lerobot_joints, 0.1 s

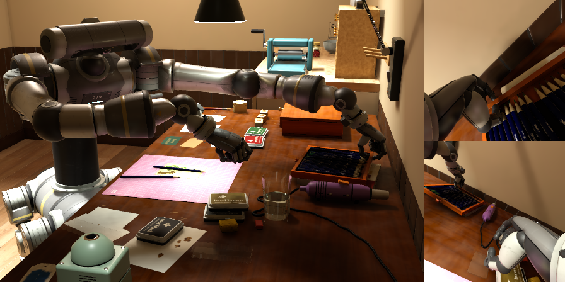R joints 133 7 -84 76 75 -47 37, 787 197 101, -10 32 -94, 76 64 14, 9, tips 14 24 91, 15 55 92, 6 36 63, -9 34 55, -18 33 50. L joints 132 53 -91 24 83 -50 18, 818 672 23, -2 -1 -100, -73 -68 2, 1, tips 14 -28 90, 16 -46 92, 5 -37 53, -9 -36 47, -18 -36 42. Torso joints 41. Camera 1783 -490 545, -81 50 -30, 53 85 -1
{"right_j1.pos": 133.2, "right_j2.pos": 6.7, "right_j3.pos": -83.8, "right_j4.pos": 75.7, "right_j5.pos": 74.7, "right_j6.pos": -47.0, "right_j7.pos": 36.8, "right_grip.pos": 11, "right_thumb_x.pos": 14.2, "right_thumb_y.pos": 24.0, "right_thumb_z.pos": 90.6, "right_index_x.pos": 14.8, "right_index_y.pos": 55.1, "right_index_z.pos": 91.7, "right_middle_x.pos": 5.5, "right_middle_y.pos": 36.3, "right_middle_z.pos": 62.7, "right_ring_x.pos": -8.5, "right_ring_y.pos": 33.9, "right_ring_z.pos": 55.5, "right_little_x.pos": -18.2, "right_little_y.pos": 32.5, "right_little_z.pos": 50.0, "left_j1.pos": 132.0, "left_j2.pos": 52.7, "left_j3.pos": -91.2, "left_j4.pos": 23.7, "left_j5.pos": 83.0, "left_j6.pos": -50.0, "left_j7.pos": 18.2, "left_grip.pos": 1, "left_thumb_x.pos": 13.5, "left_thumb_y.pos": -28.1, "left_thumb_z.pos": 90.0, "left_index_x.pos": 16.1, "left_index_y.pos": -45.6, "left_index_z.pos": 92.2, "left_middle_x.pos": 5.4, "left_middle_y.pos": -37.5, "left_middle_z.pos": 53.0, "left_ring_x.pos": -8.7, "left_ring_y.pos": -35.9, "left_ring_z.pos": 46.9, "left_little_x.pos": -18.5, "left_little_y.pos": -35.5, "left_little_z.pos": 42.5, "t1.pos": 40.7}

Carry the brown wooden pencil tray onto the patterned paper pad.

{"right_j1.pos": 133.2, "right_j2.pos": 6.7, "right_j3.pos": -83.8, "right_j4.pos": 75.6, "right_j5.pos": 74.8, "right_j6.pos": -47.0, "right_j7.pos": 36.8, "right_grip.pos": 11, "right_thumb_x.pos": 15.0, "right_thumb_y.pos": 23.6, "right_thumb_z.pos": 90.5, "right_index_x.pos": 14.8, "right_index_y.pos": 55.0, "right_index_z.pos": 91.6, "right_middle_x.pos": 5.6, "right_middle_y.pos": 36.4, "right_middle_z.pos": 62.7, "right_ring_x.pos": -8.6, "right_ring_y.pos": 34.0, "right_ring_z.pos": 55.4, "right_little_x.pos": -18.0, "right_little_y.pos": 32.5, "right_little_z.pos": 50.1, "left_j1.pos": 131.9, "left_j2.pos": 52.4, "left_j3.pos": -91.1, "left_j4.pos": 23.2, "left_j5.pos": 83.1, "left_j6.pos": -50.2, "left_j7.pos": 18.0, "left_grip.pos": 2, "left_thumb_x.pos": 12.5, "left_thumb_y.pos": -27.0, "left_thumb_z.pos": 90.0, "left_index_x.pos": 15.7, "left_index_y.pos": -46.6, "left_index_z.pos": 92.2, "left_middle_x.pos": 5.4, "left_middle_y.pos": -37.5, "left_middle_z.pos": 52.9, "left_ring_x.pos": -9.0, "left_ring_y.pos": -35.3, "left_ring_z.pos": 46.7, "left_little_x.pos": -18.1, "left_little_y.pos": -35.5, "left_little_z.pos": 42.4, "t1.pos": 40.6}
